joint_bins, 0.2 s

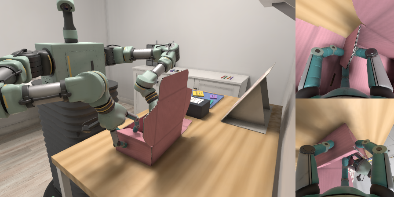R joints 83 44 -83 107 -103 79 99, 484 -97 66, 2 50 -86, -49 76 43, 59, tips 0 -39 145, 33 19 145, -29 18 144. L joints 98 27 -118 119 -163 88 50, 549 113 14, 63 3 -78, 67 -53 52, 0, tips 0 9 133, 11 -4 132, -5 0 133. Torso joints 262. Base. Camera 879 -479 396, -58 74 -33, 79 62 1

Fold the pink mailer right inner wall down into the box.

135 126 122 136 114 133 142 22 128 138 125 117 121 123 139 122 123 128 128 128 128 128 128 128 6 128 128 128 128 128 128 128 128 128 128 128 128 128
